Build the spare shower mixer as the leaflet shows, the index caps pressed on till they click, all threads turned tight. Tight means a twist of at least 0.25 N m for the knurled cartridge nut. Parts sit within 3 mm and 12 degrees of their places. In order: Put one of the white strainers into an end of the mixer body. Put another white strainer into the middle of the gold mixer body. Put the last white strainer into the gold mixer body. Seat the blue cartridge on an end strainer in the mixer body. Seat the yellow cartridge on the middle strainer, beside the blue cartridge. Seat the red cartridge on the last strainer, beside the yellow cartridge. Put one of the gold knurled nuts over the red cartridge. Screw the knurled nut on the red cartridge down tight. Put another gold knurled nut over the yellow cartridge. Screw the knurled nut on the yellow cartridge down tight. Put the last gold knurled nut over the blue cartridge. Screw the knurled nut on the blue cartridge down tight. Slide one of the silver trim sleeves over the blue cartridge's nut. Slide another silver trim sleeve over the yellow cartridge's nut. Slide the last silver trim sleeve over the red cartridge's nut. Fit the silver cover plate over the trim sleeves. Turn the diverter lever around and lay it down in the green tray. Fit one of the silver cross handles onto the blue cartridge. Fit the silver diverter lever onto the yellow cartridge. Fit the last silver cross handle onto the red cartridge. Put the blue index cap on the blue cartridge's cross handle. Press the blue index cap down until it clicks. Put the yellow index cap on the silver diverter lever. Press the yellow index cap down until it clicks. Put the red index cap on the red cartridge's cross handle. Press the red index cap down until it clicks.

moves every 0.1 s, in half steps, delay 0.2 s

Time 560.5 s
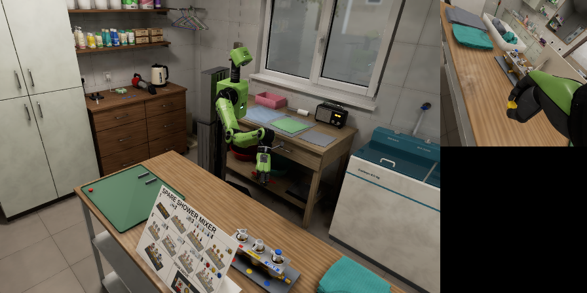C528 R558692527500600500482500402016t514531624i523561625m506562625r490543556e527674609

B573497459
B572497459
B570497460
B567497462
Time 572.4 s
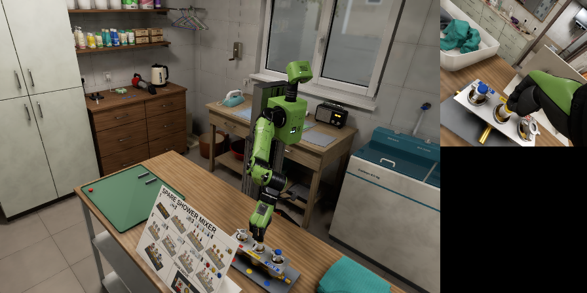C528 R545699449500600499442499418000t515544623i523549625m506548624r490543556e550679538

R504472500502496500500t501509496i499499499m499499498r500499502
R510464502502494500500t500492500i501510501m500511501r500498506
R518476506502494500500t500481501i501515500m500517501
R522490508502494500500t500480502i501517500m500514501r500499506
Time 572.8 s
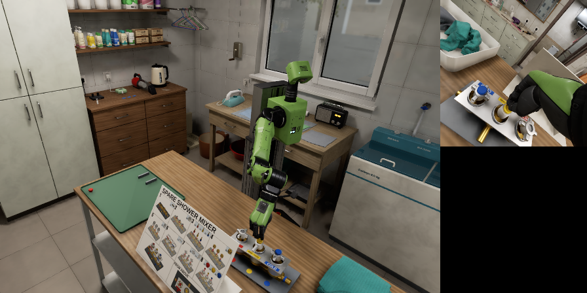C528 R545695449500600500444500417000t515544623i523551625m506550624r490542557e551677537

R516500506i500513500m500513501r500499505
hold
hold
R500498500i500501500
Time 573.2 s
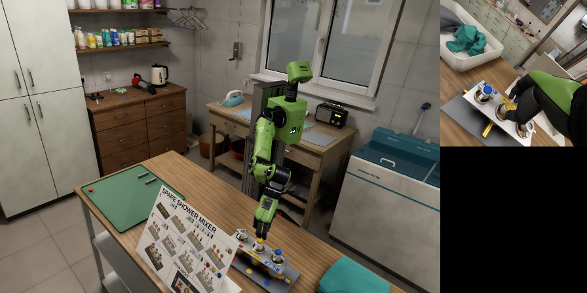C528 R549693450500600501447501415028t515525624i524568625m506567625r490540565e552676537

hold
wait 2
R500500498
hold
hold
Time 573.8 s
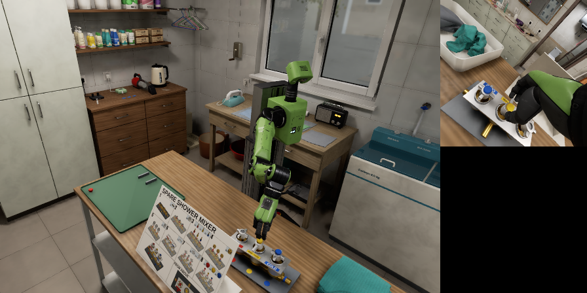C528 R549693450500600501447501415032t515523625i524570625m506570626r490540566e552676537

hold
B499500501
B496500502
B492500504
R500498502 B488500507
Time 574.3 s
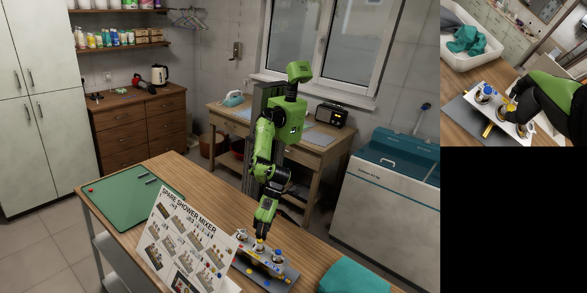C528 R549693450500600501447501415032t515523625i524570625m506570626r490540566e552676537

B484500509
B480500512
B476500514
B472500516
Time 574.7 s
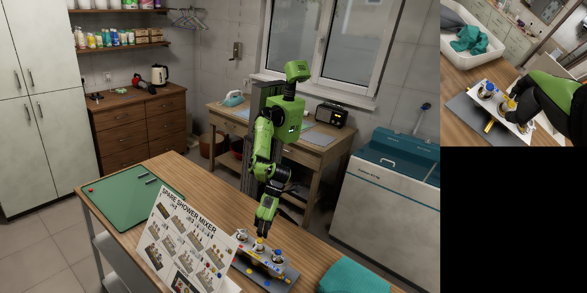C528 R551693453500600501448501414032t515523625i524570625m506570626r490540566e552676540

R500498502 B468499518
B465499521
B461499521
B458499523
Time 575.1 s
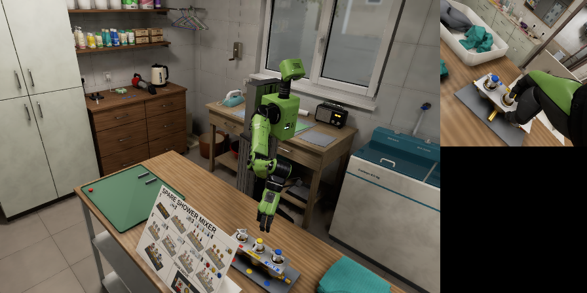C528 R554693461500600501453501412032t515523625i524570625m506570626r490540566e551676548

R500500502 B454499526
B451499528
B447499530
B445498532
